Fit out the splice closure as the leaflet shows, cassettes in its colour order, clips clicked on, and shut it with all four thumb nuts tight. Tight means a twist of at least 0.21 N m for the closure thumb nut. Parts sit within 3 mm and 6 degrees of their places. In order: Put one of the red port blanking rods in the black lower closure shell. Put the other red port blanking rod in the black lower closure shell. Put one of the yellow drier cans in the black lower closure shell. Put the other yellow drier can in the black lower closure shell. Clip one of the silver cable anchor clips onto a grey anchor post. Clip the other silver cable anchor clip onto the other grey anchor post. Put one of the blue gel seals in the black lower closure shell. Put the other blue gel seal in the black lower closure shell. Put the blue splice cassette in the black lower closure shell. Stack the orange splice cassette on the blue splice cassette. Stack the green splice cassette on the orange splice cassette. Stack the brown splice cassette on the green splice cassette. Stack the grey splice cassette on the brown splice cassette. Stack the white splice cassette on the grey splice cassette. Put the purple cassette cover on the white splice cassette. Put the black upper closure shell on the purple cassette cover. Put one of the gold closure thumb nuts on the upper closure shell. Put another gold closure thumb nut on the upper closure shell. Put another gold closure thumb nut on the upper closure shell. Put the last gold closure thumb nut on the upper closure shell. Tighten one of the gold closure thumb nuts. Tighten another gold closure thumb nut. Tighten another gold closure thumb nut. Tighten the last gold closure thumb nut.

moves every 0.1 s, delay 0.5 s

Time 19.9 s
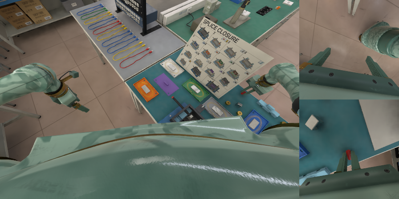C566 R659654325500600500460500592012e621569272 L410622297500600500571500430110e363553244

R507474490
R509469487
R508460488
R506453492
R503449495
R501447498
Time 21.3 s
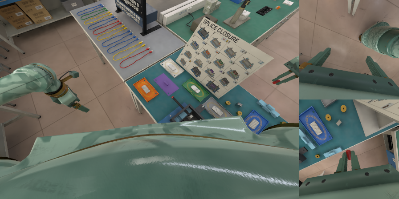C566 R664609319501600500460500592012e635539255 L410622297500600500571500430110e363553244

R491478511
R491487513
R494494509
R497498504
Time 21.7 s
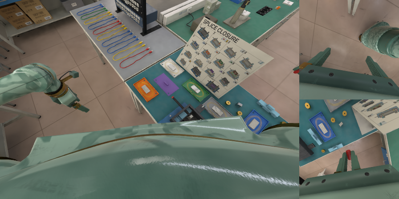C566 R663589320501600501460500592012e635529253 L410622297500600500571500430110e363553244

hold
hold
hold
B495501492
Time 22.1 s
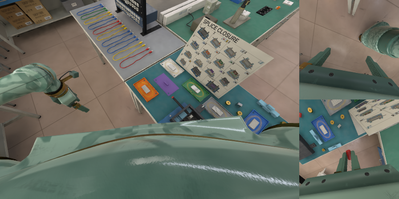C566 R660580324500600501460500592012e634539257 L410622297500600500571500430110e363553244

B487502479
B478503465
B470505452
B463506440
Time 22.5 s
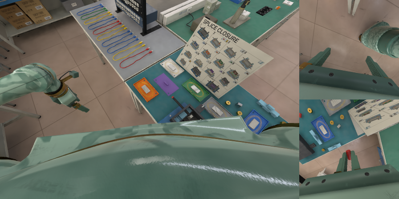C566 R659580325501600500460500592012e634541259 L410622297500600500571500430110e363553244

B459507432
B456508427
B454509425
B456508428
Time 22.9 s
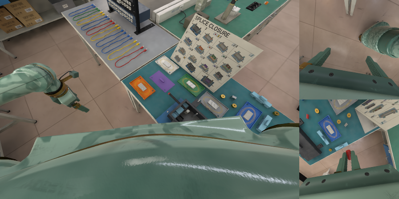C566 R659580325501600500460500592012e633541263 L410622297500600499571499430110e363553243

B459507433
B464506441
B470505452
B479503466
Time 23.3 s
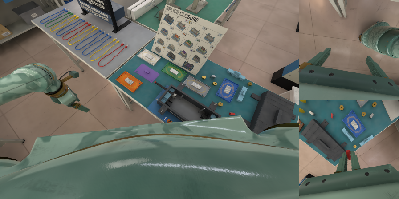C566 R659580325500600500460500592012e632541265 L409622297500600500571500430110e362553242

B488502482
hold
hold
hold
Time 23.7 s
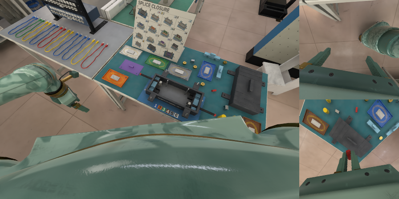C566 R659580325500600501460500592012e633541264 L409622297500600500571500430110e362553243

hold
hold
hold
hold
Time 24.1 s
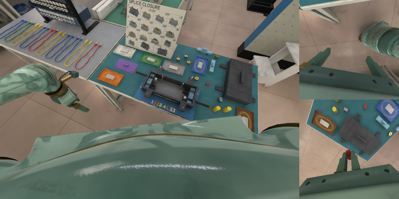C566 R659580325501600501460500592012e634541259 L410622297500600500571500430110e363553244

R491502500500501500500
R481504501500502500500
R472506501500503500500
R465508502500503501500
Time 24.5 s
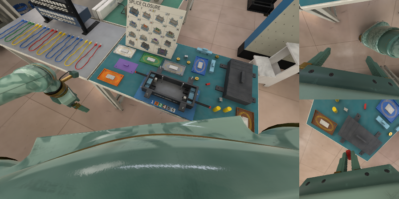C566 R659580325501600500460500592012e634541259 L410622297500600500571500430110e363553244

R457511503500504501500
R453512503500505501500
R449513503500506501500
R447513503500507501500
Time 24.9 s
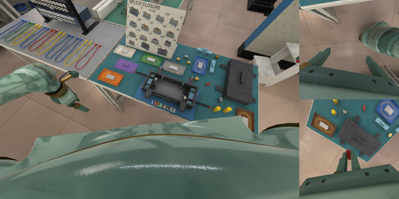C566 R654581326501600500462500593012e634539257 L409622297500600500571500430110e363553244

R447513503500507501500
R448513504500507501500
R448514504500508501500
R447514504500508500500
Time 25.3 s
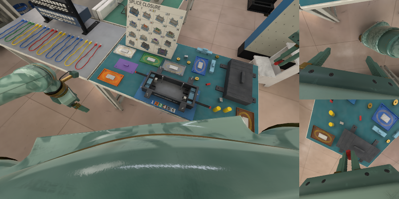C566 R636586327501600500468500595012e635532254 L410622297500600500571500430110e363553244

R446514503500508500500
R447513503500508501500
R448513503500509501500
R447514503500509501500e479524527
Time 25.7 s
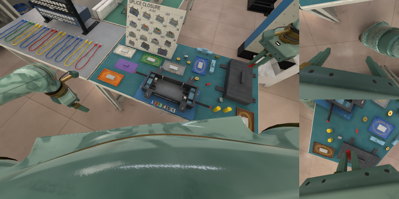C566 R614592329501600500479500598012e633544259 L410622297500600500571500430110e363553244

R447514504500509501500e476523528
R447514503500509500500e474520528
R447513503500509500500
R448513503500508501500
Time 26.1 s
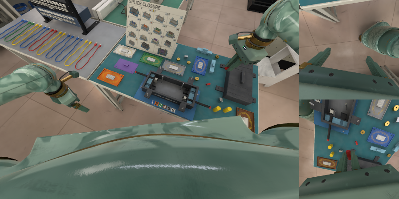C566 R591598330501600500491500600012e628555268 L410622297500600500571500430110e363553244

R448513503500508501500
R447513503501509501500e465516524
R447513503501509501500e462516522
R447514502500508501500e460514521
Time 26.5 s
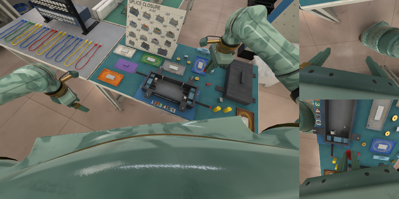C566 R571604332501600500502500600012e618564280 L410622297500600500571500430110e363553244

R448513503500508500500e459512519
R448514503500508500500e457512516
R448513503500507501500e455511513
R448513503501507501500e455510510
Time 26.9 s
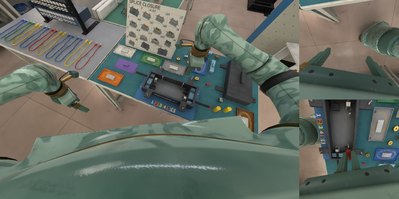C566 R549609334501600500515500599012e605570292 L410622297500600500571500430110e363553244

R450514503501506501500e455509506
R454516502500505501500e457509502
R463519502500505501500e463511498
R471524501501504501500
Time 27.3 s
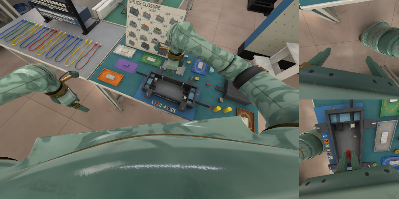C566 R524616335501600499528500596012e587575300 L410622297500600500571500430110e363553244

R481526501501503501500
R490525501500503500500
R496523500500502500500
R499518500
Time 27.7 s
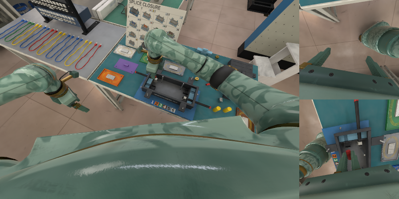C566 R503623337501600499536500593012e568579304 L410622297500600500571500430110e363553244

R501511500
hold
hold
hold
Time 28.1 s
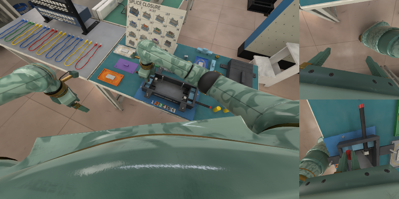C566 R496633337501600499541500591012e557583302 L410622297500600500571500430110e363553244

hold
hold
hold
R501499499
hold
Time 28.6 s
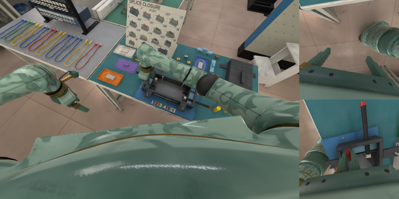C566 R496637338501600500541500591012e556585300 L410622297500600500571500430110e363553244

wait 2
R501500500
R503501501
R505502501
R504503501
R502504500
R500505500
R500505499
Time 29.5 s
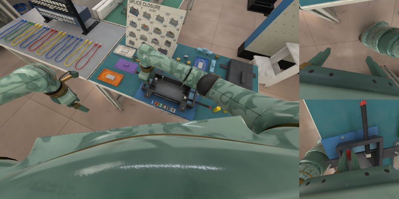C566 R496637337501600500541500591012e557585300 L410622297500600500571500430110e363553244

R500505500
R500505500
R499505500
R499505500
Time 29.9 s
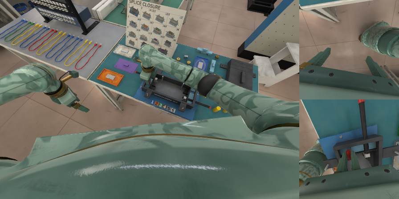C566 R497638338501600500541500591012e558586300 L410622297500600500571500430110e363553244

R500505500
R501505500
R500500500
R501497499
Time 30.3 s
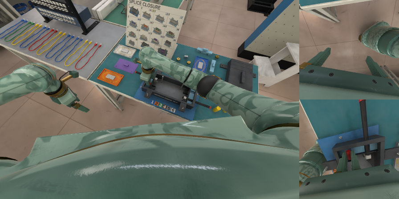C566 R497641338501600500541500591012e557586299 L410622297500600500571500430110e363553244

hold
hold
hold
hold
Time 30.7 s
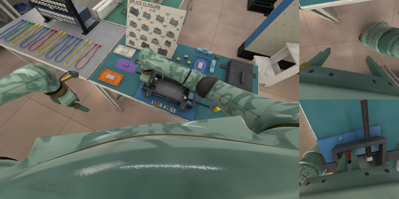C566 R497643338500600500541500591012e557587298 L410622297500600500571500430110e363553244

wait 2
R501501500
R501503501500501500500
R501505500
R501506500
R501506499
R500506499
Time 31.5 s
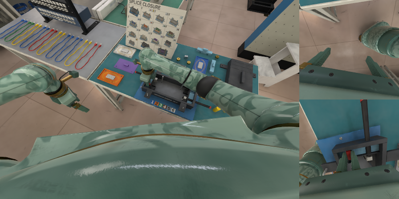C566 R497642338501600500541500591012e557587299 L410622297500600500571500430110e363553244

R500500500
hold
R500500499
hold
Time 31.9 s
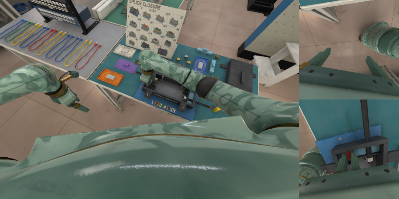C566 R497644338500600500542500591012e557587298 L410622297500600500571500430110e363553244

hold
hold
R500500499500500500511
hold
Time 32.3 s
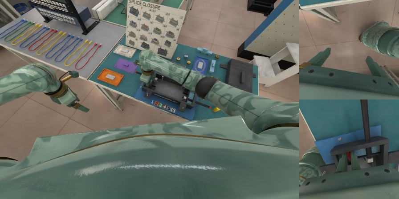C566 R497645338501600500542500591012e556587298 L410622297500600500571500430110e363553244

hold
hold
hold
R501494499
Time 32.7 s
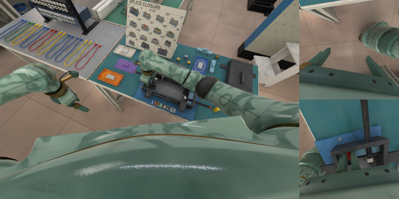C566 R497645338501600500542500591012e556587298 L410622297500600500571500430110e363553244

R501484499
R502473500500499500500
R504467500500498500500
R515466501500497500500
R530469502500495500512
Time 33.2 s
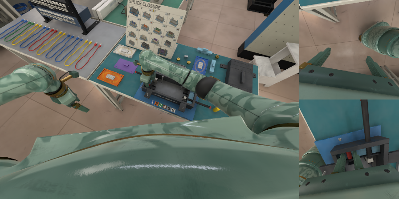C566 R497645338501600500542500591023e556587298 L410622297500600500571500430110e363553244

R544479503499493500500
R552490504499492500500
R555498503500491500500
R556500503500490500500e542501484
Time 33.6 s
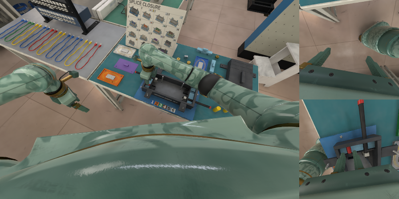C566 R498635338500600500540500591023e559585300 L410622297500600500571500430110e363553244

R556500503500490499500
R556500503500490499500
R556500503500489499500
R555501503499489500500
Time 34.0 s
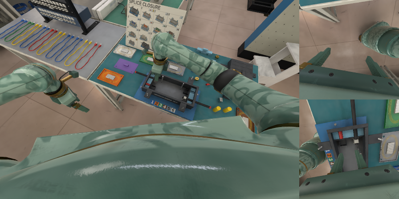C566 R511626339500600500533500594035e574581301 L410622297500600500571500430110e363553244

R555501503499489500500e530495480
R555500503500490500500e527495479
R555500503500490499500
R555500503500490499500
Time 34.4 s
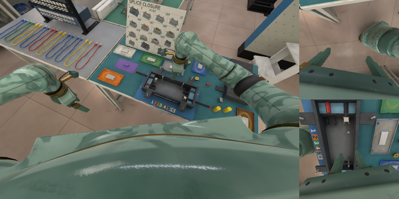C566 R538626340500600501517499598035e592580294 L410622297500600500571500430110e363553244

R553500503500491500500
R551500503501492500500
R547500503501493499500
R543500502500494499500
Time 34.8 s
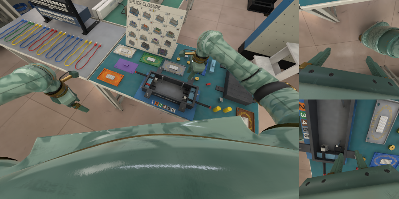C566 R561626341499600500501500600035e606578285 L410622297500600500571499430110e363553244

R536503501500495500500
R530506502500496500500
R523509501e500504495
R514512501500499500500
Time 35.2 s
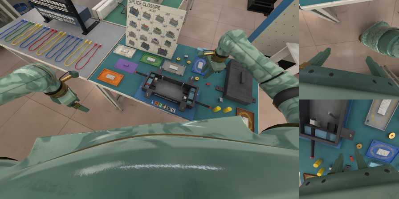C566 R584626342499600500488500599035e615573277 L410622297500600500571500430110e363553244

R507511500
hold
R500500500501500499500
hold
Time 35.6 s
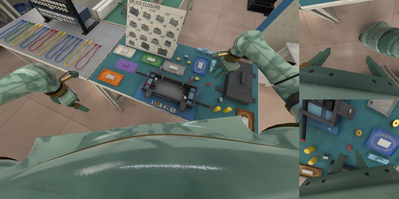C566 R600627343499600500480500598035e619571274 L410622297500600500571500430110e363553244

hold
hold
hold
hold
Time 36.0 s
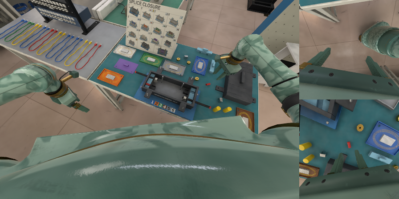C566 R604632343499600499479501598035e618573273 L410622297500600500571500430110e363553244

R499500500
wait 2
R500501499
R499507499
R499516499
R499525500
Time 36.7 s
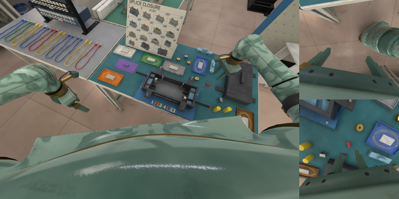C566 R604631344500600500479500598035e618573273 L410622297500600500571500430110e363553244

R500531500500499500500
R499533499
R500533499
R500527499
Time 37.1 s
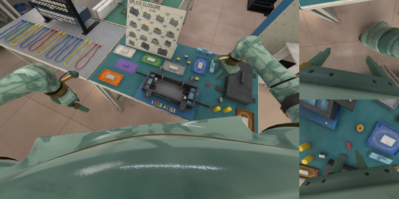C566 R603634343500600500479500598035e618573273 L410622297500600500571500430110e363553244

R500519500
R500511500
R500506500
hold
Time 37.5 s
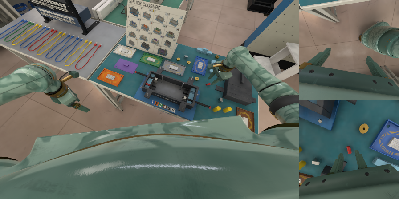C566 R603647343500600500478500598035e614579273 L410622297500600500571500430110e363553244

hold
hold
R500500500500500500465
hold
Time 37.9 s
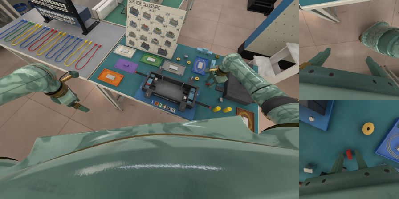C566 R603654343500600500478500598035e610582274 L410622297500600500571500430110e363553244

hold
hold
hold
hold
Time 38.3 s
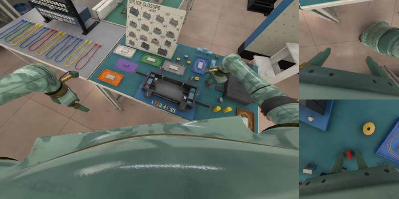C566 R603655343500600500478500598034e610582274 L410622297500600500571500430110e363553244

R500489499
R500478499
R500468499
R500462499
R498454498500503500500
R493451495499506501500
